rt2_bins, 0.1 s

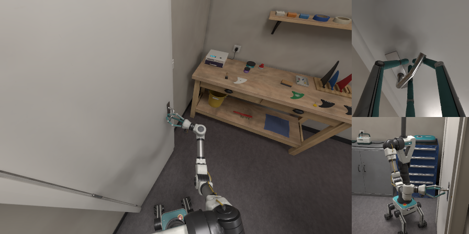R 769 -90 976, 65 76 0, -51 43 75, 12, tips 0 -12 200, 11 7 200, -11 6 199. Base. Head -12 52. Camera 114 -18 1819, 60 -12 -79, -21 -98 0

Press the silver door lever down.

0 120 120 128 128 128 124 237 128 128 128 128 128 128 128 128 128 128 128 128 128 128
